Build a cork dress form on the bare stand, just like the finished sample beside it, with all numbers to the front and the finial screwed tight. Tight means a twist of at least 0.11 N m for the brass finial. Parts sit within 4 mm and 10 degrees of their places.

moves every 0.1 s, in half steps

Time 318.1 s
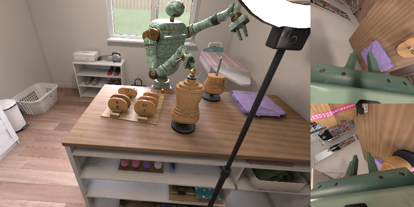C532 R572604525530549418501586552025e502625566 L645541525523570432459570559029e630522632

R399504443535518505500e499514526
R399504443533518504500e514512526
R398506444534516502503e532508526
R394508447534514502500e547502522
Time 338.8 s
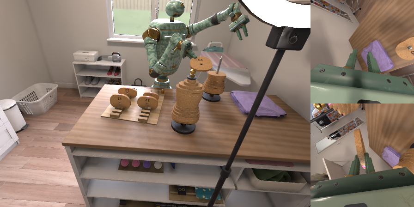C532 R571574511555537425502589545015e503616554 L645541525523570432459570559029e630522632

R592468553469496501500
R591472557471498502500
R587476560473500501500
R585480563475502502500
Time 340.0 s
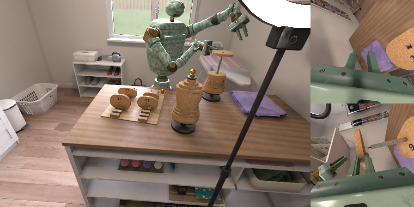C532 R616571550544500410500600500015e538609569 L645541525523570432459570559029e630522632

hold
R499500502
hold
R499500502
R497510501
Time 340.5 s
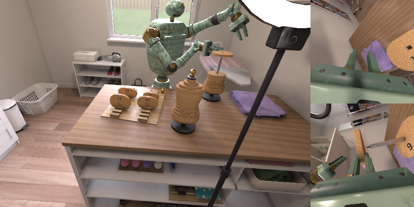C532 R616571550544500410500600500015e538609570 L645541525523570432459570559029e630522632

R497520503
R497522503
R499518502
R500518500
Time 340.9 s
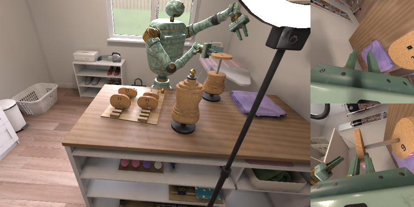C532 R616576551544500410500600500015e536611570 L645541525523570432459570559029e630522632

R500516500
hold
R500502500
hold
hold
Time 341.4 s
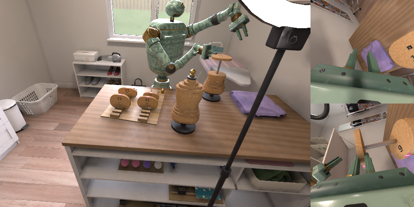C532 R616578551544500410500600500015e536612570 L645541525523570432459570559029e630522632

R499520502
R499542502
R500562500e477516496
R500572500e475516497
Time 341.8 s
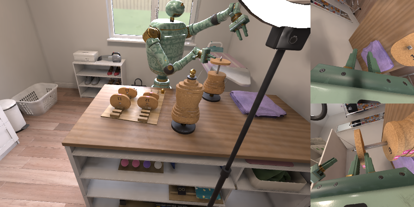C532 R616588551544500410500600500015e532615570 L645541525523570432459570559029e630522632

R500574500e475518502
R501566503e480516504
R502550501
R500536500502500501510
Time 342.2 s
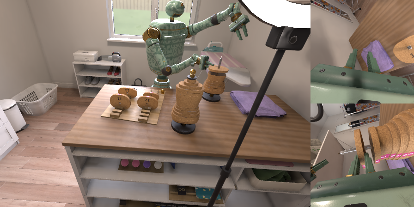C532 R616601551544500410500600500017e528618571 L645541525523570432459570559029e630522632

R500520500502500501507
hold
hold
hold
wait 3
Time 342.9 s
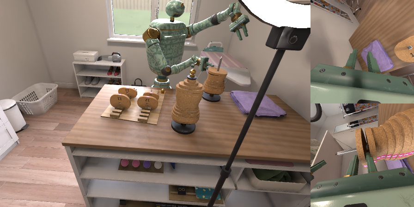C532 R616603551544500410500600500022e528619571 L645541525523570432459570559029e630522632

R488498517500502500500
R478494529500504500500
R470476532500506500500
R465460524503504499500
